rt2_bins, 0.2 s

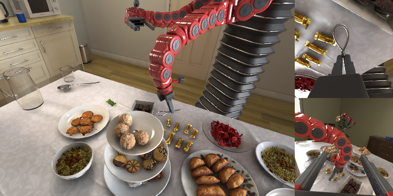R 621 18 1135, -3 100 -7, 100 3 3, 80. L 553 263 801, -35 2 -94, 0 -100 -2, 7. Camera 873 760 1298, -28 -75 -59, -94 34 3

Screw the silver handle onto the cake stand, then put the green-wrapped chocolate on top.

0 128 128 128 128 128 128 0 147 141 167 152 111 130 255
